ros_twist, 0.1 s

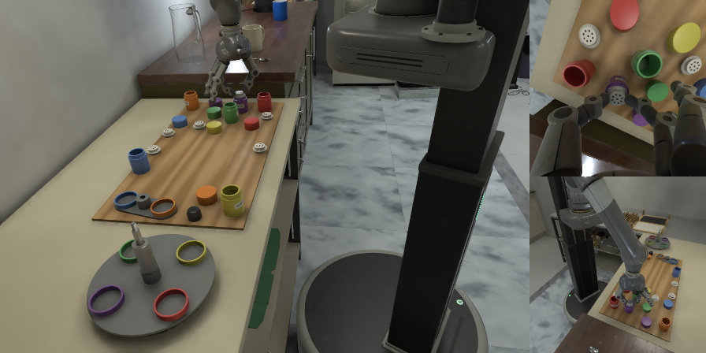R 606 -85 89, 0 0 -100, 57 82 0, 24, tips 0 -26 176, 30 96 176, 0 22 177, -30 100 175. Base. Camera -182 800 533, 52 -64 -56, -81 -58 -8

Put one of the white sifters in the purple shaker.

twist: {linear: {x: 0.000, y: 0.000, z: 0.000}, angular: {x: 0.00, y: 0.00, z: 0.00}}
gripper: {position: 0.029}
thumb: {thumb_x: 0.000, thumb_y: -0.016, thumb_z: 0.001}
index: {index_x: 0.000, index_y: 0.000, index_z: 0.000}
middle: {middle_x: 0.000, middle_y: 0.017, middle_z: 0.000}
ring: {ring_x: 0.000, ring_y: 0.000, ring_z: 0.000}
cmd_vel: {linear: {x: 0.000, y: 0.000}, angular: {z: 0.00}}
